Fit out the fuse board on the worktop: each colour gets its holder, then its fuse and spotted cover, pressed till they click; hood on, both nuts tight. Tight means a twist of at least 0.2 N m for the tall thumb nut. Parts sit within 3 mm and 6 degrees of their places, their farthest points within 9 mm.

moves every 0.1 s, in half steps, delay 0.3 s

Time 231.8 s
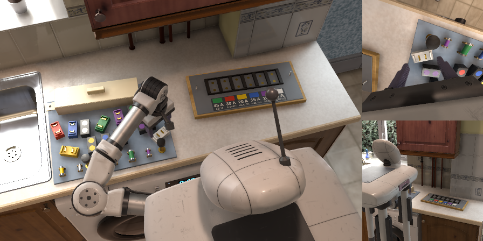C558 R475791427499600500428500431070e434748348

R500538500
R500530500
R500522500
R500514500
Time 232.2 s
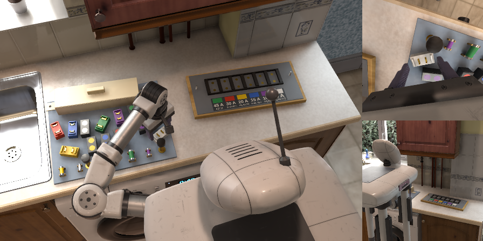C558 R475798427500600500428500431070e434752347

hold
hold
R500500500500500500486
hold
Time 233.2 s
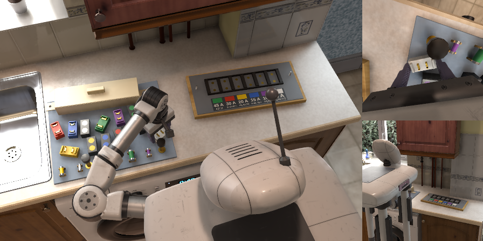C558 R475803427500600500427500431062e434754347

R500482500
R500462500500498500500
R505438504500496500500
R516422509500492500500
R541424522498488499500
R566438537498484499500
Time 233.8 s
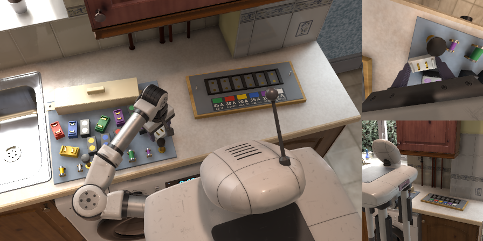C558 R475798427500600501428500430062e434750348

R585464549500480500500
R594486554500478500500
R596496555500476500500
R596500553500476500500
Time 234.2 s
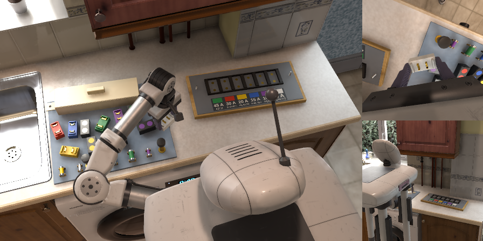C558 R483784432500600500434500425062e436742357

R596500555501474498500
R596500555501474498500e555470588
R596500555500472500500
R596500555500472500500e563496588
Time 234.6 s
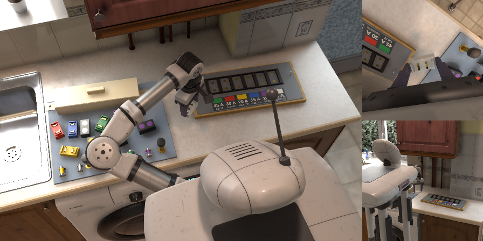C558 R506782445499600500451499413062e447733383

R596500555501472498500e563516588
R596502555501472498500e570512582
R596500555502472501500
R596500555502474501500
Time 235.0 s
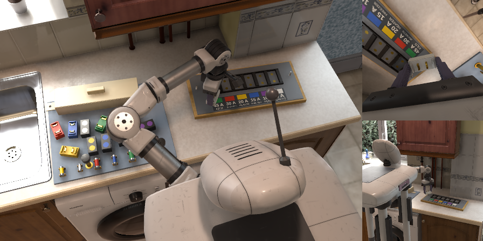C558 R525782456499600500468499405062e457730398

R596500555500474500500
R596502555500476500500
R595500557502476501500
R595500557503478499500
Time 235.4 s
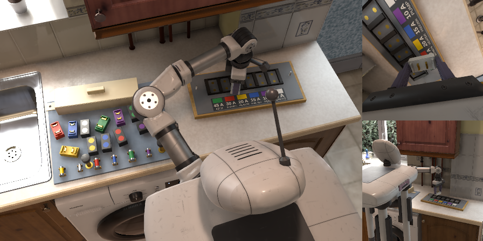C558 R546782468500600500488500401062e474730414

R594504554503480499500
R588512552500484500500
R570526542500488500500
R549538531502492501500
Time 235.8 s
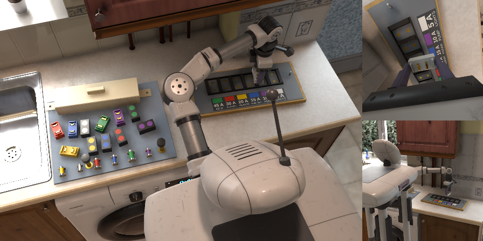C558 R567782481500600500506500400062e496731426

R524538516503494499500
R510530508
R501516503
hold
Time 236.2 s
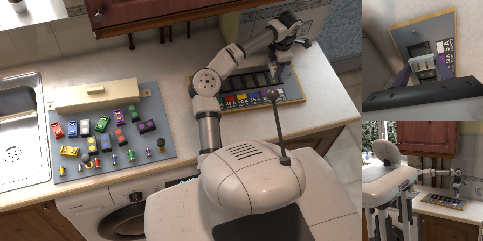C558 R582787490499600500516500401062e515736431

hold
hold
R497508501
R496520501
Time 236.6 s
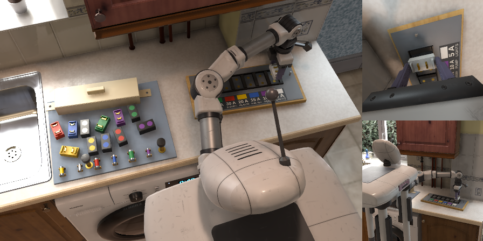C558 R584791491500600500517500402062e515738432

R496528501
R498530499500502500500
R498524499
R500518500
hold
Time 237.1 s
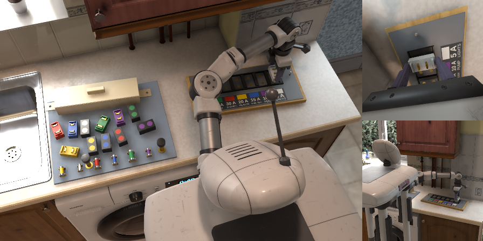C558 R583795491500600500517500402062e514739433

R500502500
R500502500
hold
R500502500500500500510
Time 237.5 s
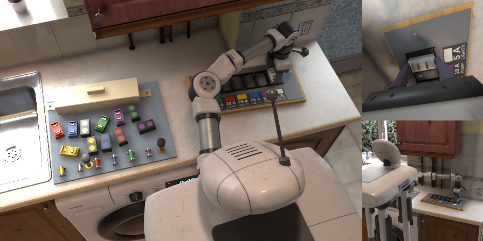C558 R583799491500600501517501401062e514741433

R500502500500500500505
hold
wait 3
R500496500
R500484500
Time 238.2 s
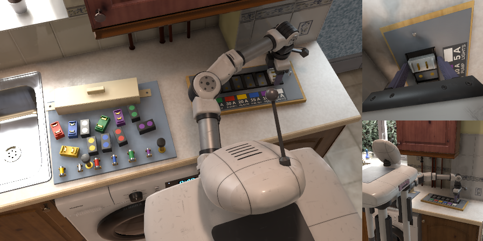C558 R583799491500600501517501401069e514741433

R496468499
R479454493
R454448487500498500500
R425464479
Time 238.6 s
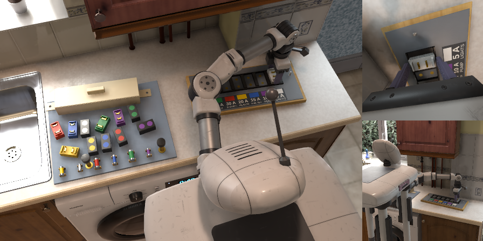C558 R583795491500600501517501401067e514740432

R406486473500498500503
R398498470
R397498468498498499500
R397498468497496501500
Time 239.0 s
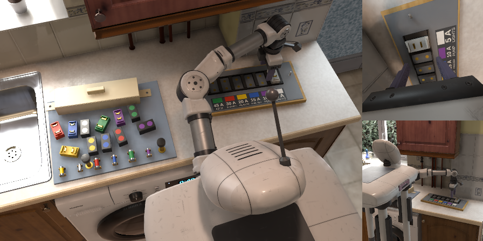C558 R571788487500600501518501402067e504735430

R396500470
R396500470500498500500
R396500470500496500500
R396500470
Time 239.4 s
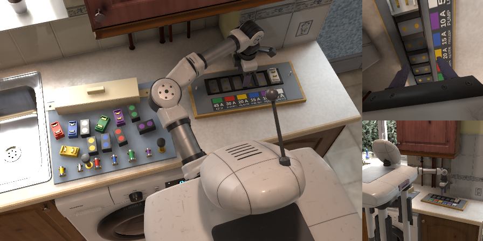C558 R545788479500600500520501402070e479732418

R398500470497496501500
R398500470498496499500
R396500470500496500500
R396500470
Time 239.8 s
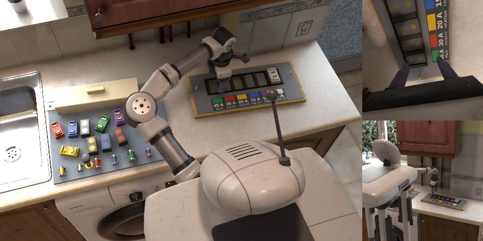C558 R523788472500600500522500403070e463732405

R398500470499496502500
R396500470
R396500470500496500500
R396500470500496500500
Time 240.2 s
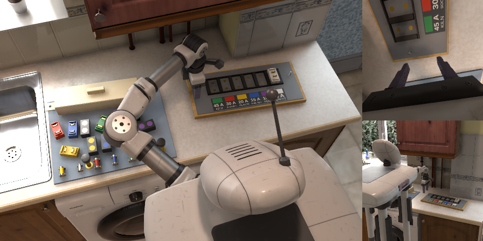C558 R500788465500600501525501403070e451733390

R396500470
R398500470500496500500
R396500470
R396500472499498502500
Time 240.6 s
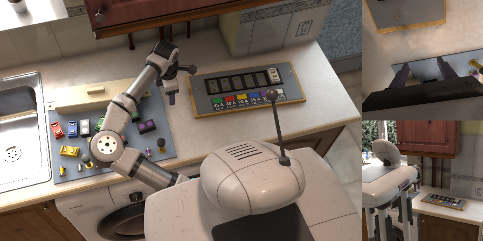C558 R480788459500600500527500404070e444734379

R398500472499498502500
R400502471
R404504472500498500500
R422514476
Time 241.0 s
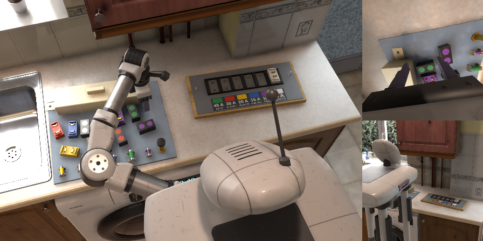C558 R458788452500600500529500404070e439737366

R442524483499498502500
R465528491
R484526497
R496516499500500500500
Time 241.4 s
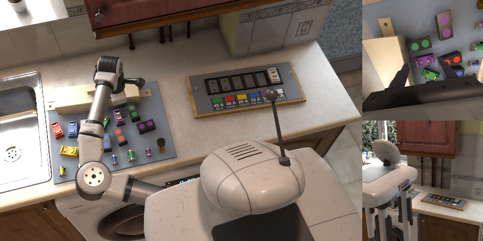C558 R439790446500600500530500405070e437739357

hold
hold
hold
R503512497
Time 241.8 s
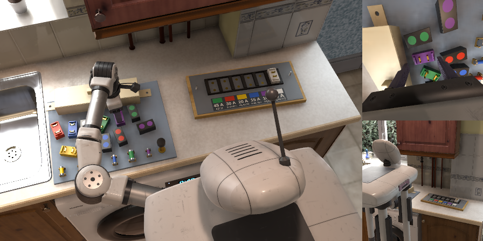C558 R435794446500600500530500405070e436742356

R504526495
R501534496500498500500
R501534498
R500526500
R500518500
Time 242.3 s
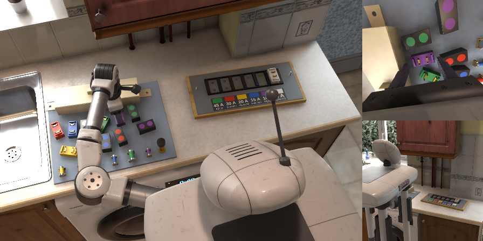C558 R436798445500600500531500405070e436744355

hold
hold
R500500500500500500487
hold
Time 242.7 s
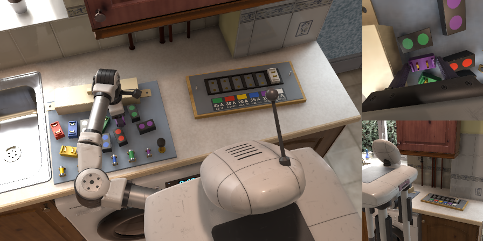C558 R436803445500600500531500405070e435746355

hold
hold
hold
hold
hold
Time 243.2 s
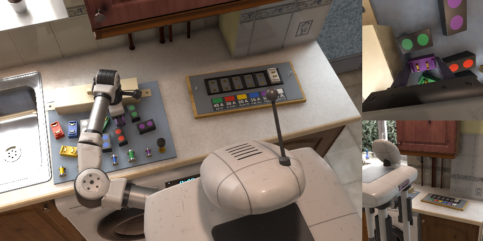C558 R436803445500600500531500405062e435746355

hold
R500482500
R502462501
R509438503
R525424508500502500500
R556434516
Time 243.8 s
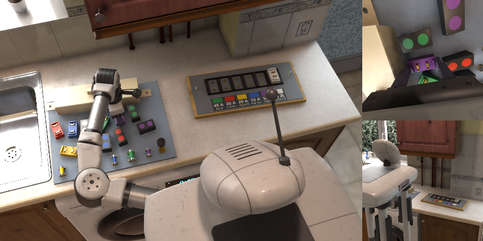C558 R436801445500600500531500405062e435745355

R584454526500502500500
R601476532
R605492533498502499500
R605500533499504497500
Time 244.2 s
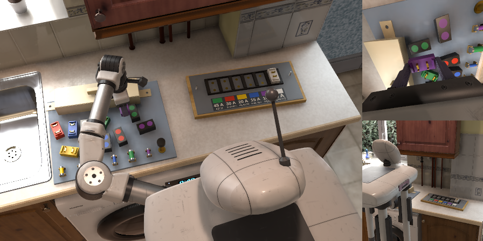C558 R447786448499600500530500405062e438737359

R605500533501504498500e520486555
R607498533e525482559
R608500532500504500500
R605500533500504500500
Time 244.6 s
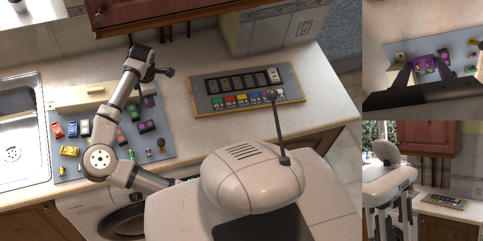C558 R467785455500600500528500404062e441735368

R605500533500504500500
R607500533501504498500
R607500533501504498500
R605500533
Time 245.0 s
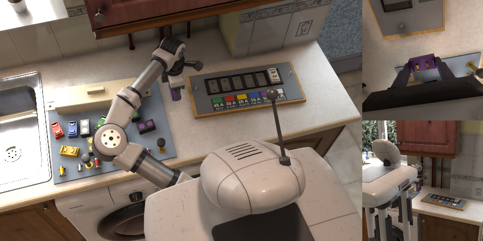C558 R494785463499600500526500403062e449731386

R605500533500504500500
R605500533
R605500533500504500500
R605500533
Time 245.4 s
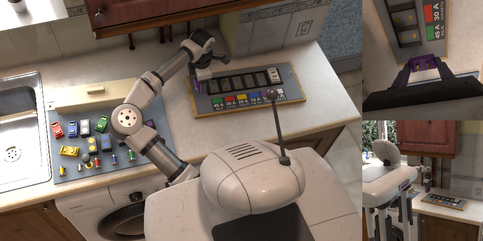C558 R517785471500600500523500403062e460730401

R605500533502504501500
R605500533
R605500533501502498500
R605502533501502498500
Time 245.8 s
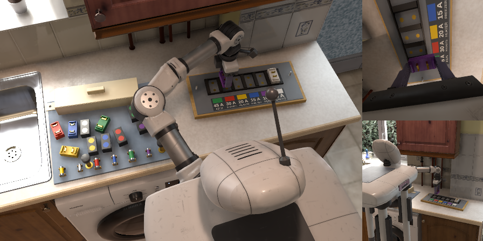C558 R537785478499600499521499402062e472730412

R599508531
R582520525500502500500
R559530520
R532532513
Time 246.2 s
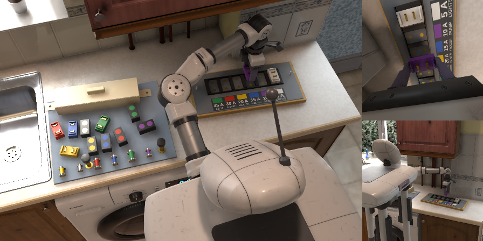C558 R563786486500600500519500402062e496732426

R513528504
R504516501
hold
hold
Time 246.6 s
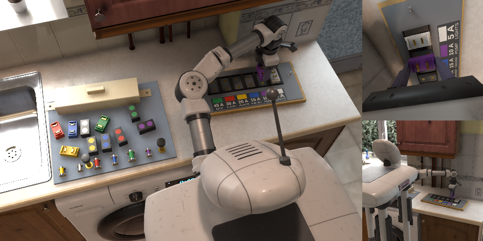C558 R571792489500600499519499402062e504736430

R498508499
R498518499500502500500
R500524500
R501524498
R501520498
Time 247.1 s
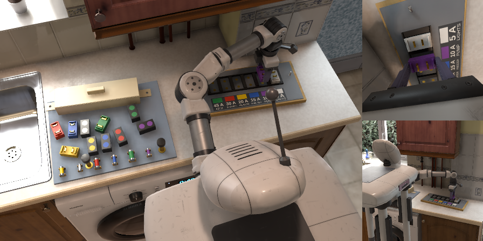C558 R571793489500600500519500402062e503737430

R500514500
R500508500
hold
hold
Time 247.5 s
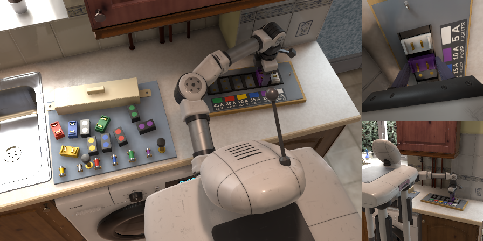C558 R571799488500600500518500402062e503740431

R500502500500500500510
R500502500500500500505
hold
hold
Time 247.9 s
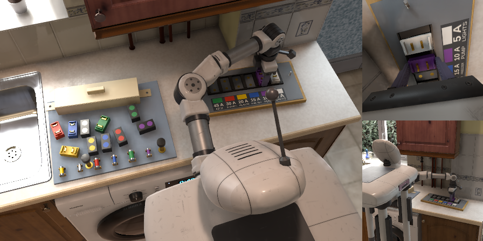C558 R571799489500600500518500402062e503740431

hold
hold
R500490500
R500476500
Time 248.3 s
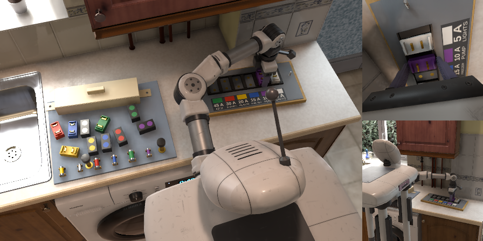C558 R571799489500600500518500402067e503740431

R491460497
R472448491
R444452484
R417472477
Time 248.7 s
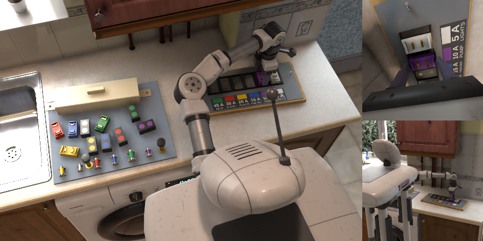C558 R571796488500600500518500402067e503739430

R403490470500502500504
R399498468
R399500468
R399500468
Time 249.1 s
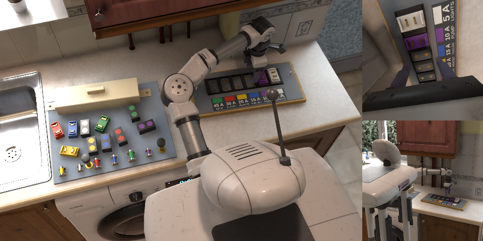C558 R554788483500600501517501401067e487733423

R399500469
R399500469
R399500469498502499500
R399500469
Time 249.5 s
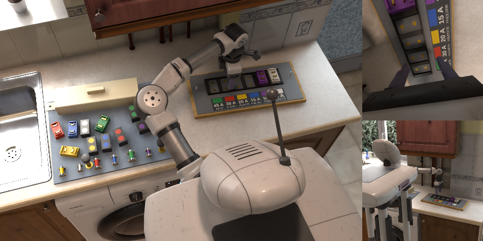C558 R535788477500600501517501401071e474732415

R398500470500502500500
R398500470
R401500469
R399500469e461498432
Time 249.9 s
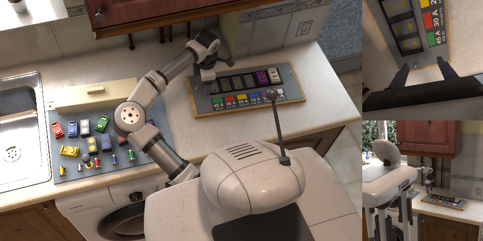C558 R510788469500600500515500401071e456733397

R399500469499502502500
R399500469
R399500468
R398500470500500500500
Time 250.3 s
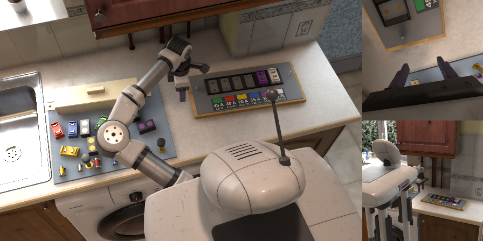C558 R491788463500600500515500401071e448733386

R400500471
R400500471500502500500
R398500470
R399500469
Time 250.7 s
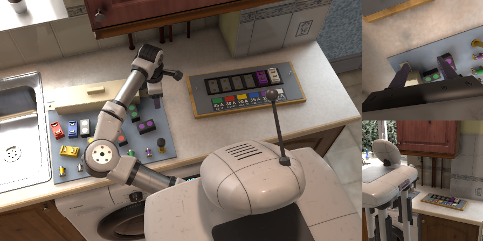C558 R466788455500600500514500401071e440736369

R399500469
R399500469
R398500470501502503500
R398502470
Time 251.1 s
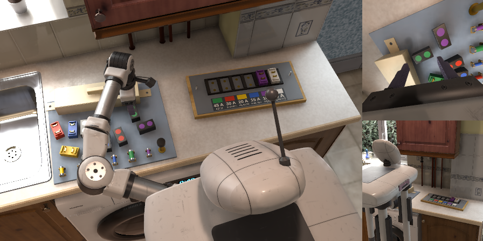C558 R446788449501600500513500401071e438738361

R399502469
R399500469
R398500470
R402502472
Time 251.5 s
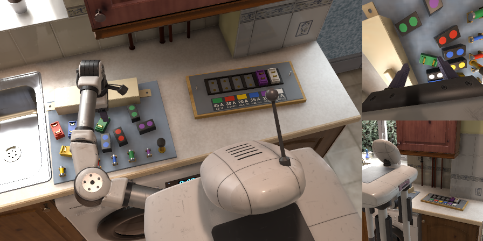C558 R422788441500600501512501401071e436740352

R416510474
R435522480499502502500
R456528487
R477528494
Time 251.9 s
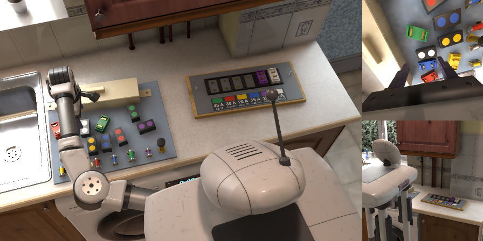C558 R403788435500600500512500401071e436742352

R492520497
hold
hold
hold
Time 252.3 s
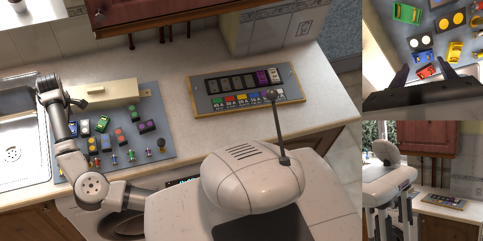C558 R395794432500600500511500401071e435745352

R502512501
R504526499
R504534499
R501534498
